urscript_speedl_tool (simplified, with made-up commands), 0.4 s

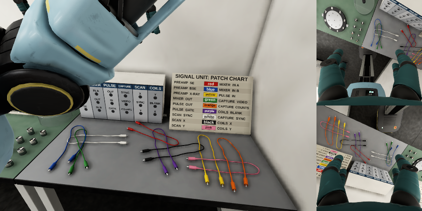R -72 23 453, 0 100 0, -96 0 -28, 112, tips 19 -66 131, 19 66 131, -19 66 131, -19 -66 131. L -454 9 541, 0 100 0, 96 0 28, 112, tips 19 66 131, 19 -66 131, -19 -66 131, -19 66 131. Base. Camera 520, 1 48 88, 100 -3 0

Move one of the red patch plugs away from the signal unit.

right: speedl(in_tool([0.000, 0.002, -0.001, 0.00, 0.00, 0.00]), a=5)
right: rq_move(0)
right: set_thumb([0.000, 0.000, 0.000])
right: set_index([0.000, 0.000, 0.000])
right: set_middle([0.000, 0.000, 0.000])
right: set_ring([0.000, 0.000, 0.000])
left: speedl(in_tool([0.002, -0.001, -0.001, 0.00, 0.00, 0.00]), a=5)
left: rq_move(0)
left: set_thumb([0.000, 0.000, 0.000])
left: set_index([0.000, 0.000, 0.000])
left: set_middle([0.000, 0.000, 0.000])
left: set_ring([0.000, 0.000, 0.000])
set_base([0.089, -0.133, 0.468])
